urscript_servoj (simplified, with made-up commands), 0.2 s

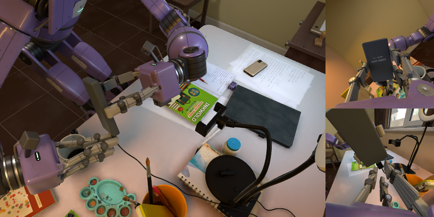R joints 12 52 55 96 126 -84 126, 468 -462 951, 59 78 -21, 76 -63 -16, 13. L joints 98 7 -43 71 125 -55 84, 456 -413 1029, -50 -86 1, -75 43 -50, 65. Torso joints 307. Camera 659 -656 1406, -19 59 -78, 92 38 6
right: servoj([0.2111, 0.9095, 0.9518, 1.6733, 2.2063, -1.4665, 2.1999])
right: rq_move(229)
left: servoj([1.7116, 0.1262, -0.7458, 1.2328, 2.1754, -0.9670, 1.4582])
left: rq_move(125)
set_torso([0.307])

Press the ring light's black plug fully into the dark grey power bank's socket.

right: servoj([0.2048, 0.9108, 0.9688, 1.6916, 2.2248, -1.4688, 2.2123])
right: rq_move(255)
left: servoj([1.7122, 0.1275, -0.7491, 1.2312, 2.1698, -0.9632, 1.4599])
left: rq_move(145)
